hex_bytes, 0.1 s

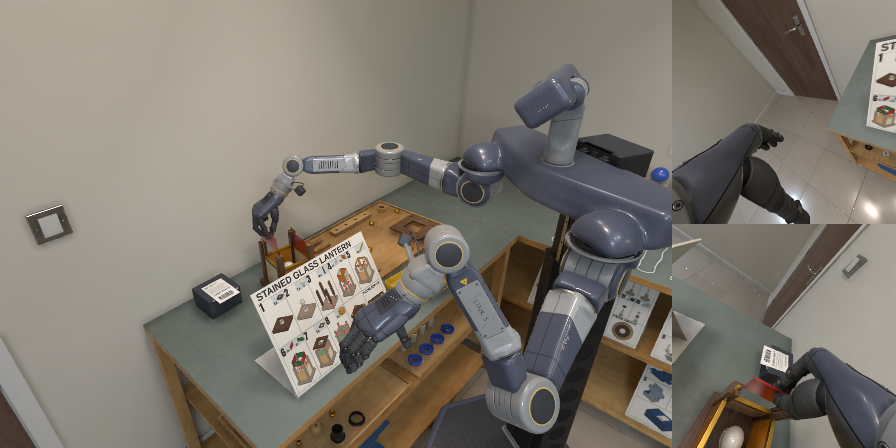R -251 717 1211, -2 100 1, -87 -1 -48, 0, tips 16 39 125, 24 51 126, 6 53 124, -10 43 56, -22 42 51. L 48 600 582, 0 100 0, 97 0 26, 96, tips 15 12 123, 21 -106 124, 4 -106 125, -13 -107 122, -28 -104 102. Base. Camera 963, -2 49 87, 100 4 0

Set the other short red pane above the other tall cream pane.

8017FB8197DD8377E5FFF800800800800800800800800800800800800800800800800800800800800800000800800800800800800800800800800800800800800800800800800
